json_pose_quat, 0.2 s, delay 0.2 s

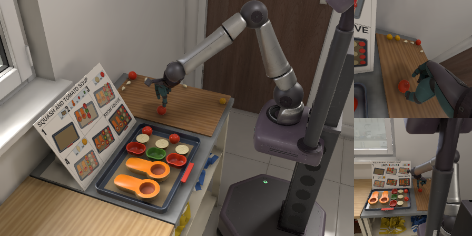R 567 90 84, 0 0 -100, 70 -71 0, 28, tips 15 17 124, 15 77 126, 6 43 74, -10 40 66, -22 39 59. Base. Camera 33 1331 1080, 27 -73 -63, -93 -36 1
{"arm": {"position": [0.567, 0.090, 0.084], "rotation": [0.001, 0.925, 0.380, 0.000], "gripper": 0.028, "thumb": [0.015, 0.017, 0.124], "index": [0.015, 0.077, 0.126], "middle": [0.006, 0.043, 0.074], "ring": [-0.010, 0.040, 0.066], "little": [-0.022, 0.039, 0.059]}, "base": [0.000, 0.000, 0.000]}

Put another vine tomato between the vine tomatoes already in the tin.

{"arm": {"position": [0.567, 0.090, 0.068], "gripper": 0.035, "thumb": [0.015, 0.012, 0.124], "index": [0.015, 0.081, 0.126], "little": [-0.021, 0.039, 0.059]}}
